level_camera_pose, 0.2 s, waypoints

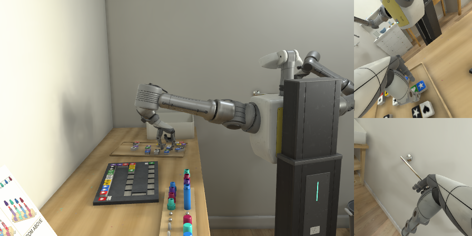R 734 288 2095, 0 100 0, -30 0 95, 104, tips 9 -10 133, 25 112 135, 7 113 135, -11 113 131. L -65 508 1705, 0 100 0, -100 0 7, 19, tips 14 -26 134, 17 -75 136, 7 -47 80, -11 -43 71. Base. Camera 1349, 0 20 98, 100 2 0
R683572774500600500470500595104t500500500i500500500m500500500r500500500 L484627676500600500400500507019t500500500i500500500m500500500r500500500 B500500500

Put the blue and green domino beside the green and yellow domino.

L484630676i500499500
